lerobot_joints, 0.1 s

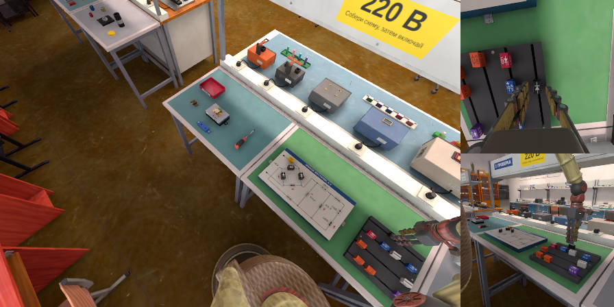R joints 13 52 23 69 0 37 -107, 699 -149 81, -1 0 -100, 100 7 -1, 40. Torso joints 383. Base. Camera 18 242 1054, 26 38 -89, 82 -57 -1
{"j1.pos": 12.7, "j2.pos": 51.9, "j3.pos": 23.0, "j4.pos": 68.5, "j5.pos": 0.2, "j6.pos": 37.0, "j7.pos": -106.9, "grip.pos": 31, "t1.pos": 382.8, "forward.pos": 0.0, "left.pos": 0.0, "turn_left.pos": 0.0}

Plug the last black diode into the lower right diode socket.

{"j1.pos": 12.7, "j2.pos": 52.3, "j3.pos": 23.1, "j4.pos": 68.4, "j5.pos": 0.2, "j6.pos": 36.6, "j7.pos": -106.9, "grip.pos": 31, "t1.pos": 382.8, "forward.pos": 0.0, "left.pos": 0.1, "turn_left.pos": 0.0}
